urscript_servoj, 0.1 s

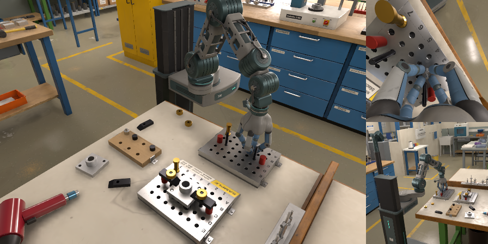R joints 56 -42 19 114 0 45 -28, 500 -227 48, 2 0 -100, 97 23 2, 19, tips 0 -20 157, 19 0 157, 0 18 157, -19 0 157. Torso joints 582. Base. Camera 838 -917 703, -57 56 -60, 70 72 0
servoj([0.9845, -0.7334, 0.3377, 1.9947, -0.0023, 0.7849, -0.4859])
rq_move(225)
set_thumb([0.000, -0.020, 0.157])
set_index([0.019, 0.000, 0.157])
set_middle([0.000, 0.018, 0.157])
set_ring([-0.019, 0.000, 0.157])
set_torso([0.582])
set_base([0.000, 0.000, 0.0000])

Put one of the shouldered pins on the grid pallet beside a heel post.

servoj([0.9843, -0.7334, 0.3331, 1.9944, -0.0016, 0.7890, -0.4862])
rq_move(211)
set_thumb([0.000, -0.025, 0.157])
set_index([0.025, 0.000, 0.157])
set_middle([0.000, 0.024, 0.157])
set_ring([-0.024, 0.000, 0.157])
set_base([0.000, 0.000, 0.0001])
